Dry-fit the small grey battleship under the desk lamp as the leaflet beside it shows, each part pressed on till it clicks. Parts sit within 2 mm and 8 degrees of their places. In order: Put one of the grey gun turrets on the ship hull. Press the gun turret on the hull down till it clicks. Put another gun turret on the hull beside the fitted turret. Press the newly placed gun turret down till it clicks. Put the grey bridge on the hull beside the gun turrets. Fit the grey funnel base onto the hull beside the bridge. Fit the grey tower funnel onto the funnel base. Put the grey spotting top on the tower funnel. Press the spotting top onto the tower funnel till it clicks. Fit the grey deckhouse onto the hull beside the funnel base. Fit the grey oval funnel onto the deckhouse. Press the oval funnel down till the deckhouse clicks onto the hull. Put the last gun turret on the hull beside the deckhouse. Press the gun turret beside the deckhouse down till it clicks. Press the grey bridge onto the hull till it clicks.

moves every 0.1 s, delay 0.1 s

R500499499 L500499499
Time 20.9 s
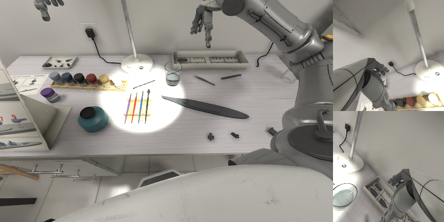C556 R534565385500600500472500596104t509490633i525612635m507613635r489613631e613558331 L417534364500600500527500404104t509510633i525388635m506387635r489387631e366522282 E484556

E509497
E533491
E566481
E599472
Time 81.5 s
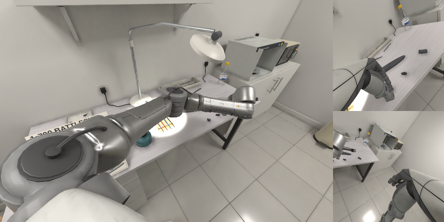C542 R639570299500600500557500582104t509490633i525612635m507613635r489613631e647563204 L585634395500600500528501404000t518457622i520444623m507453574r489455566e504576349 E534541

L461496504500486500500i500501499
L450495506500481500500
L441494507500478500500e465505514
L437494507499478500500e462497516
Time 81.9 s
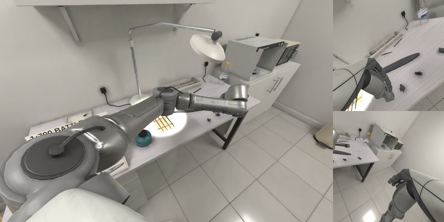C542 R639570299500600500557500582104t509490633i525612635m507613635r489613631e647563204 L570632397500600501547501412000t518457622i520444623m507453574r489455566e494579354 E534541

L435493508499478501500i501502500e460482518
L435493508499478501500e460469518
L435494507499478501500t500498500e461461516
L434494507499479501500i500502499e460459512
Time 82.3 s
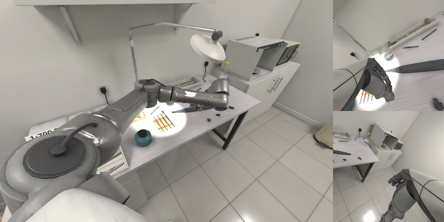C542 R639570299500600500557500582104t509490633i525612635m507613635r489613631e647563203 L543630401501600501572500431000t518457622i520444623m507453574r489455566e475572362 E534541

L434494507499480501500e461457508
L434494506499480501500e461468504
L434495506499481500500e461473502
L434495506499482500500e460478498
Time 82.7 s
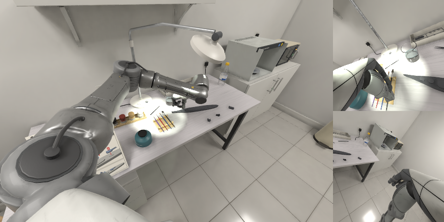C542 R639570299500600500557500582104t509490633i525612635m507613635r489613631e647563203 L516628404500600501590500456000t518457622i520444623m507453574r489455566e456556366 E534541

L435495505499482501500e461487496
L435496504499483501500e461493494
L435497503499484501500e459492491
L435497503500485500500e460491489
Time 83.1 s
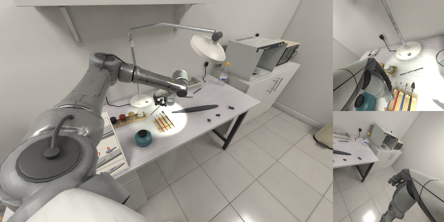C542 R639570299500600500557500582104t509490633i525612635m507613635r489613631e648563203 L488627406500600501598500480000t518457622i520444623m507453574r489455566e437549365 E534541

L436497502500486500500
L436497501499487501500
L436498500499487501500
L436499500500488500500
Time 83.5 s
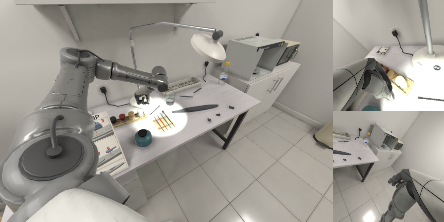C542 R639569299500600500557500582104t509490633i525612635m507613635r489613631e648563204 L460625408500600500600500502000t518457622i520444623m507453574r489455566e419544359 E534541

L436499499500489500500
L436500497500489501500
L437501496500490501500
L437501495500491500500t500497499e478492484
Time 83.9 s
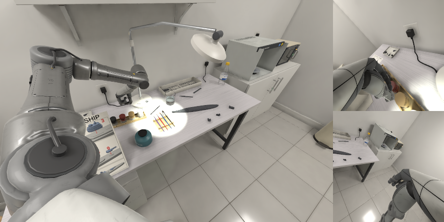C542 R639569299500600500557500582104t509490633i525612635m507613635r489613631e648563204 L432626408500600500598500519000t518457622i520444623m507453574r489455566e404541351 E534541

L437502494500491500500
L437503493501492501500
L437505492501493501500
L438507490500494500500
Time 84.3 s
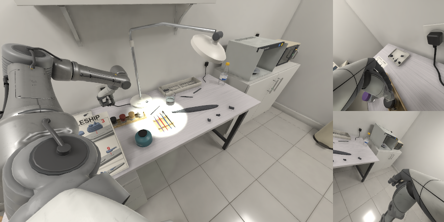C542 R639570299500600500557500582104t509490633i525612635m507613635r489613631e648563204 L405628406500600500595500532000t518457622i520444623m507453574r489455566e394538342 E534541

L439509489500494500500
L440511488501495501500
L443516487501496501500
L449520487500497500500
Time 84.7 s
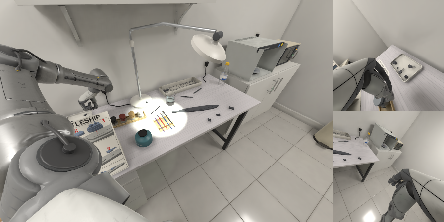C542 R639570299500600500557500582104t509490633i525612635m507613635r489613631e648563204 L378632402500600500591500540000t518457622i520444623m507453574r489455566e388537336 E534541

L461523490500498500500
L474524493501499501500
L487520495501499501500t500498499
L496514497
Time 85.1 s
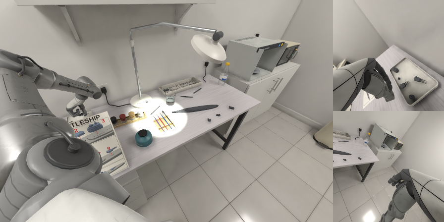C542 R639569299500600500557500582104t509490633i525612635m507613635r489613631e648563204 L360642398501600500590500544000t518457622i520444623m507453574r489455566e387541336 E534541

L500507498
hold
hold
hold
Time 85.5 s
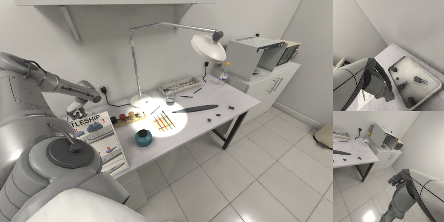C542 R639570299500600500557500582104t509490633i525612635m507613635r489613631e648563204 L359647398500600500590500544000t518457622i520444623m507453574r489455566e387543337 E534541

L500499499
L501499499
L502499499
hold
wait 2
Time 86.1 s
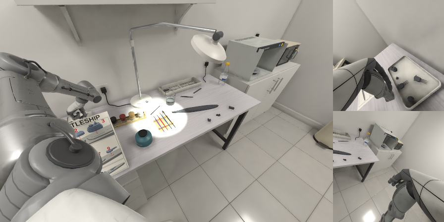C542 R639570299500600500557500582104t509490633i525612635m507613635r489613631e648563204 L359647398500600500590500544000t518457622i520444623m507453574r489455566e387543337 E534541

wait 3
L499502501
L498506503500499500500
L497511506500498500500
L496513507500497500500
L497513505
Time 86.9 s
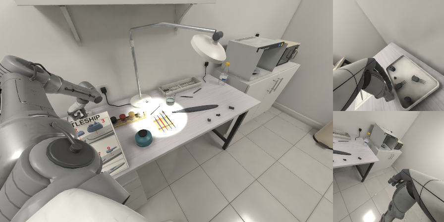C542 R639570299500600500557500582104t509490633i525612635m507613635r489613631e648563204 L358650400500600500589500546000t518457622i520444623m507453574r489455566e389546339 E534541

L498511502
L499507500
L500504499
hold
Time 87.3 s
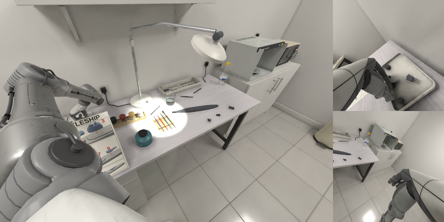C542 R639570299500600500557500582104t509490633i525612635m507613635r489613631e648563203 L357655401500600500588500547000t518457622i520444623m507453574r489455566e391552341 E534541

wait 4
L500499498
L500500498
Li500501499
L501500499
Lt500499499
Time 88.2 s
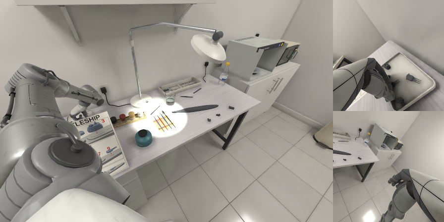C542 R639570299500600500557500582104t509490633i525612635m507613635r489613631e648563204 L357656401500600500588500547000t518457622i520444623m507453574r489455566e391552342 E534541

hold
Lt500498500i500502500
hold
Li500502500
Lt500497499
hold
L499500500i501503499
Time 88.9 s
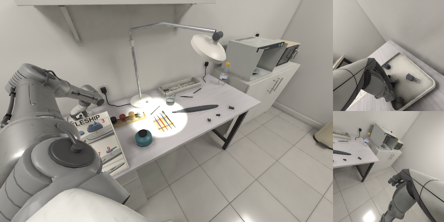C542 R639570299500600500557500582104t509490633i525612635m507613635r489613631e648563204 L357656401500600500588500547000t518457622i520444623m507453574r489455566e391552342 E534541

L497500501t501497499m500499499
L496500502t500496499i500503499
L494499504
L494499504
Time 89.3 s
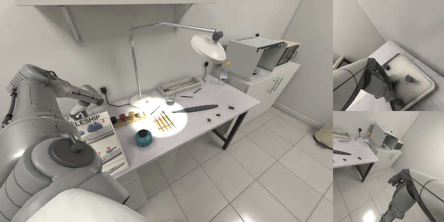C542 R639570299500600500557500582104t509490633i525612635m507613635r489613631e648563204 L356656402500600500588500547000t518457622i520445623m507452573r489455566e392554342 E534541

L494500503
L495500502
L496500502
L498498501
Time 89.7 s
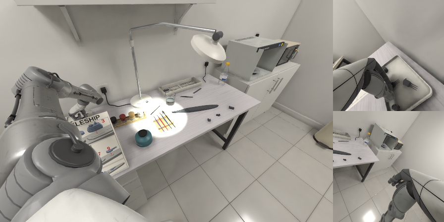C542 R639570299500600500557500582104t509490633i525612635m507613635r489613631e648563204 L353656404500600500588500547000t518457622i520445623m507452573r489455566e393556343 E534541

L499496499
L500493499
L500490499
L501489497t500498499i500502499m500500501
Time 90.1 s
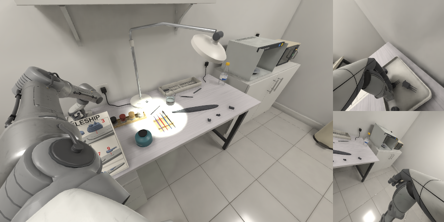C542 R639569299500600500557500582104t509490633i525612635m507613635r489613631e648563203 L353655404500600500588500547000t518457622i520444623m507452573r489455566e393555343 E534541

L503489493t499503500i499496500m499500502r500501502
L505490491t499508500i499490500r500501505
L504490491500499500500t499509500i499489500m500500502r500501505
L504491492m500500502
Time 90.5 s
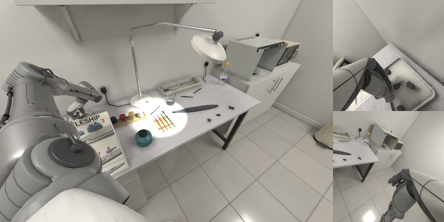C542 R639570299500600500557500582104t509490633i525612635m507613635r489613631e648563204 L354651402500600500588500547000t518460622i519440623m507452575r489456568e391550341 E534541

L503492493m500500502
L502495495m500500502
Lm500500502
Lm500500502
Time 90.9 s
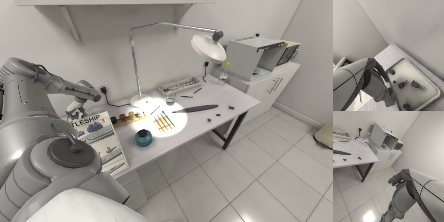C542 R639570299500600500557500582104t509490633i525612635m507613635r489613631e648563204 L355648400500600500588500548008t517466622i519432623m507453578r489457571e389547339 E534541

Lm500500502
hold
Lm500500501
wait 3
L498501502e505505506
L496505506e509510510
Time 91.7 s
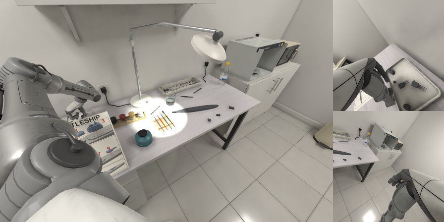C542 R639570299500600500557500582104t509490633i525612635m507613635r489613631e648563204 L355648400500600500588500548008t517466622i519432623m507453580r489457571e389547339 E534541

L495509510
L494512511
L496512508
L498511503501500501500
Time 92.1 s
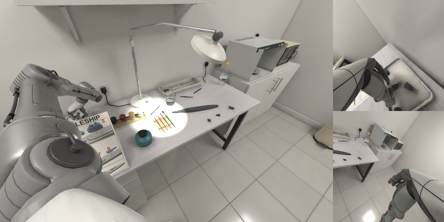C542 R639570299500600500557500582104t509490633i525612635m507613635r489613631e648563203 L353653405500600499588500548008t517466622i519432623m507453580r489457571e393553343 E534541

L499508500
L500505499
L501502499
hold
